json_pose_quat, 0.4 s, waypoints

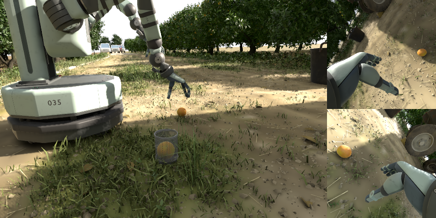R 517 -158 158, 0 -1 -100, 100 1 0, 80, tips 12 -7 104, 18 86 105, 3 86 105, -11 86 103. L 473 150 342, 0 0 -100, -100 0 0, 81, tips 13 10 103, 18 -89 104, 3 -89 105, -11 -90 102. Camera 235 -1093 374, 21 94 -28, 97 -23 -4
{"right": {"position": [0.517, -0.158, 0.158], "rotation": [0.003, 0.703, 0.712, -0.005], "gripper": 0.080, "thumb": [0.012, -0.007, 0.104], "index": [0.018, 0.086, 0.105], "middle": [0.003, 0.086, 0.105], "ring": [-0.011, 0.086, 0.103]}, "left": {"position": [0.473, 0.150, 0.342], "rotation": [0.000, 0.707, -0.707, -0.001], "gripper": 0.081, "thumb": [0.013, 0.010, 0.103], "index": [0.018, -0.089, 0.104], "middle": [0.003, -0.089, 0.105], "ring": [-0.011, -0.090, 0.102]}}

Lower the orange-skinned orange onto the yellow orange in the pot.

{"right": {"position": [0.583, -0.014, 0.109], "rotation": [0.008, 0.592, 0.806, -0.005], "thumb": [0.012, -0.006, 0.105]}}
